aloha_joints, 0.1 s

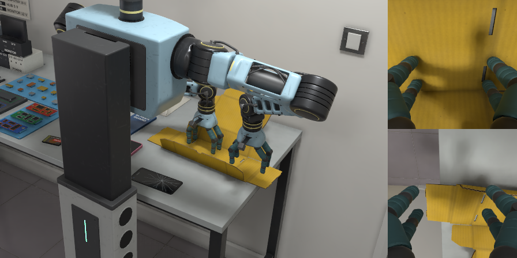R joints 77 87 -119 140 -131 62 146, 279 -284 94, 10 1 -99, -13 99 0, 86, tips 19 -51 131, 19 51 131, -19 51 131, -19 -51 131. L joints 35 2 -68 76 -147 90 151, 390 -44 16, 0 0 -100, 4 100 0, 89, tips 19 53 131, 19 -52 131, -19 -53 131, -19 52 131. Torso joints 791. Base. Camera -972 -872 986, 73 47 -50, 56 -83 5
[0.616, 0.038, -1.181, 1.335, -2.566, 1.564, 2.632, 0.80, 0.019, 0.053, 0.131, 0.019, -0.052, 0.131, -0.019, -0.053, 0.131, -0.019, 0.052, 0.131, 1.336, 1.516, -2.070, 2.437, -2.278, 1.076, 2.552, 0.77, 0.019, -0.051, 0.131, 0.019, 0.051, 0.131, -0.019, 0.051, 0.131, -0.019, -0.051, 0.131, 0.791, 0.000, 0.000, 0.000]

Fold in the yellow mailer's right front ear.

[0.612, 0.035, -1.188, 1.312, -2.570, 1.546, 2.623, 0.67, 0.018, 0.050, 0.132, 0.019, -0.048, 0.131, -0.019, -0.053, 0.132, -0.019, 0.052, 0.131, 1.262, 1.480, -2.109, 2.363, -2.376, 0.992, 2.718, 0.77, 0.019, -0.051, 0.131, 0.019, 0.051, 0.131, -0.019, 0.051, 0.131, -0.019, -0.051, 0.131, 0.790, 0.000, 0.000, 0.000]
